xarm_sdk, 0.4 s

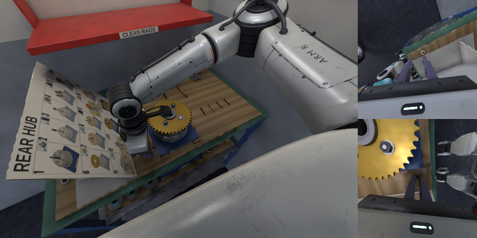R 367 -6 49, 0 0 -100, -98 20 0, 13. L 376 332 224, -3 -10 -99, 97 -25 0, 36. Base. Head -24 52. Camera 139 -30 501, 57 -25 -79, -40 -92 0
right.set_servo_cartesian([367.4, -6.3, 48.8, 179.9, 0.0, -101.7])
right.set_gripper_position(85)
left.set_servo_cartesian([376.2, 332.2, 224.0, -179.9, 6.0, 75.4])
left.set_gripper_position(239)
base.move(0.0, 0.0, 0.0)
head.move(-23.8, 51.8)

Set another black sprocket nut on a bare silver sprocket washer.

right.set_servo_cartesian([369.2, -13.2, 123.6, 180.0, 0.2, -95.1])
right.set_gripper_position(0)
left.set_servo_cartesian([376.1, 332.2, 224.0, -179.9, 6.0, 75.4])
base.move(-0.1, 0.0, 0.0)
head.move(-23.7, 51.8)
